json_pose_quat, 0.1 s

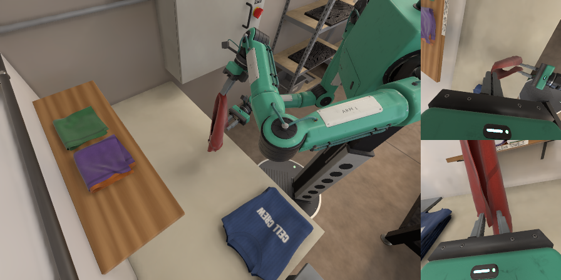R 566 71 985, 60 77 -21, 79 -62 0, 27. L 598 119 1250, 38 27 -88, -48 -76 -44, 2. Base. Camera 569 742 1776, 6 -58 -81, -98 -18 5
{"right": {"position": [0.566, 0.071, 0.985], "rotation": [0.274, -0.699, -0.340, -0.566], "gripper": 0.027}, "left": {"position": [0.598, 0.119, 1.250], "rotation": [0.194, -0.926, 0.289, -0.145], "gripper": 0.002}, "base": [0.000, 0.000, 0.000]}

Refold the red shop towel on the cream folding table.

{"right": {"position": [0.566, 0.070, 0.985], "rotation": [0.274, -0.700, -0.340, -0.565], "gripper": 0.020}, "left": {"gripper": 0.005}}
